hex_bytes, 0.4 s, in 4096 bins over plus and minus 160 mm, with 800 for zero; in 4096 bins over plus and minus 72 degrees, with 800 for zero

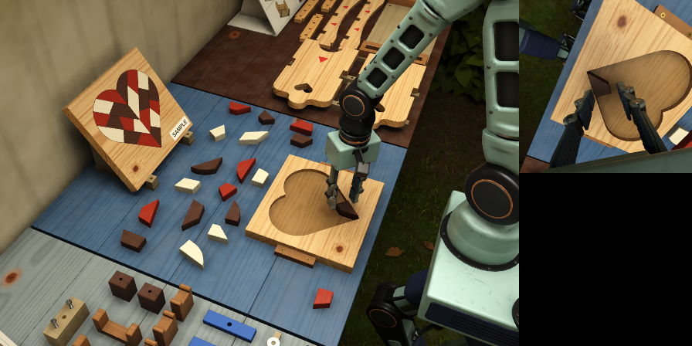R 197 867 781, 0 100 0, -94 0 -35, 44. Base. Camera 1735, 1 71 70, 100 -1 0

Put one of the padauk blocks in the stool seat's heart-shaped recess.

67FC5A7967FF7FB8A1ADA800800800
